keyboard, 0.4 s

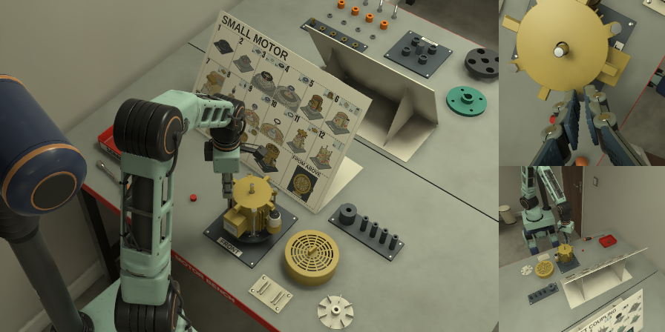R -41 1280 939, 0 100 0, 1 0 -100, 9. Base. Camera 1458, 1 78 62, 100 -1 0

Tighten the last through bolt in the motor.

> e47 x9
